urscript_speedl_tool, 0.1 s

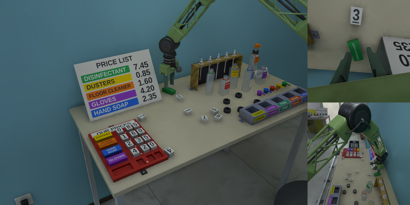R 73 669 1259, 0 100 0, -64 0 -77, 43. Base. Camera 1540, -1 52 85, 100 2 0

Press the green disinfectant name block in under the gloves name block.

speedl(in_tool([-0.018, -0.018, 0.049, -0.02, 0.03, -0.02]), a=5)
rq_move(150)
set_base([0.000, 0.000, 0.00])
